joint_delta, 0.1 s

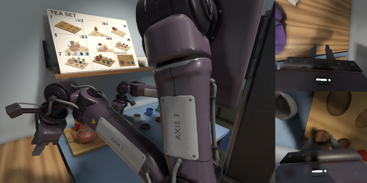R joints 14 2 -8 77 -23 -80 21, 549 -155 38, 17 2 -99, -16 99 0, 57. L joints -21 11 3 131 31 -82 -136, 414 346 190, 45 24 -86, 87 -34 36, 30. Torso joints 806. Base. Camera -45 486 502, 55 -78 -31, -81 -59 5

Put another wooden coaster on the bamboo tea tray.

R502503498493492506509494 L500499500500500501499500 B500500500
